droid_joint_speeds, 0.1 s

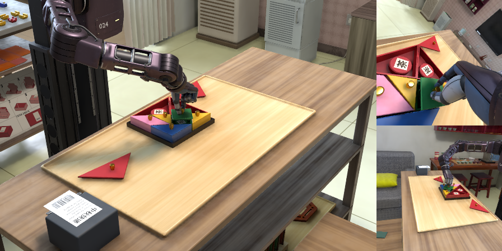R joints 88 40 -105 85 126 -55 -69, 494 -86 77, 0 0 -100, -15 99 0, 4, tips 13 26 105, 13 48 106, 5 37 55, -8 35 50, -18 34 45. Torso joints 617. Base. Camera 1377 -1167 838, -54 68 -51, 79 62 -1

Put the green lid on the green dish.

[-0.08, -0.03, 0.01, -0.06, -0.01, 0.01, -0.02, 1.00, 0.000, 0.000, 0.000, 0.000, 0.000, 0.000, 0.000, 0.000, 0.000, 0.000, 0.000, 0.000, 0.000, 0.000, 0.000, 0.000, 0.000, 0.000, 0.00]
